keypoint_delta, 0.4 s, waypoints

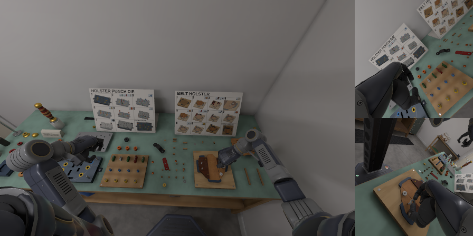R 253 717 289, -1 100 0, -95 -1 -30, 3, tips 18 33 107, 18 58 108, 6 44 64, -10 43 57, -22 42 52. L -351 538 270, 0 100 0, -24 0 -97, 11, tips 17 -29 106, 17 -65 108, 6 -44 74, -10 -40 66, -22 -39 59. Base. Head 3 48. Camera 768, 0 74 67, 100 0 0

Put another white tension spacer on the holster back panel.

R500508500497501497506501499t500503498i501497499m500500501r500500500l500500500 L500500500499500496501500504i500500500m500500500r500499499l501500500 B500500500 E501500
